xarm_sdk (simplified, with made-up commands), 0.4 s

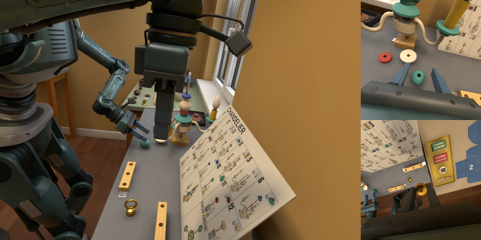R 368 -464 345, -1 0 -100, -32 -95 0, 29. L 399 -11 63, 81 -20 -55, -24 -97 -1, 56. Base. Camera 307 -727 483, 29 86 -42, 96 -26 12
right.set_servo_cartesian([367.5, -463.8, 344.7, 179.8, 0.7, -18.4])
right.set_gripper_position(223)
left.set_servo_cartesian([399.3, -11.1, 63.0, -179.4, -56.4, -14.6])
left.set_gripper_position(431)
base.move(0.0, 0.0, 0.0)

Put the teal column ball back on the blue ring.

right.set_servo_cartesian([367.4, -463.8, 344.9, 179.8, 0.7, -18.4])
right.set_gripper_position(0)
left.set_servo_cartesian([399.5, -11.1, 57.5, -179.5, -56.2, -14.6])
